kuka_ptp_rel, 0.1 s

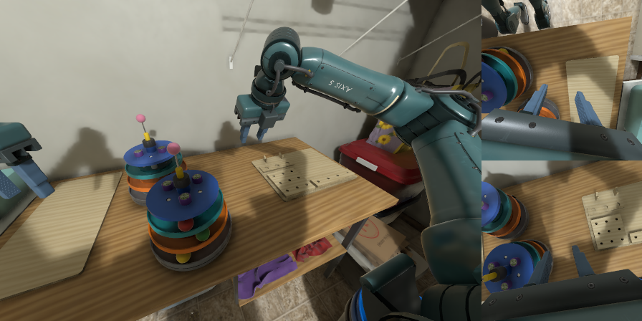R joints 110 51 -80 110 -92 95 59, 480 -211 282, 45 1 -89, 1 -100 0, 40. L joints 112 49 -88 93 -74 107 -153, 460 251 260, 0 0 -100, 35 94 0, 54. Torso joints 274. Base. Camera 112 -33 463, 78 -31 -54, -37 -93 0

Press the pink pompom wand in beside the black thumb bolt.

END
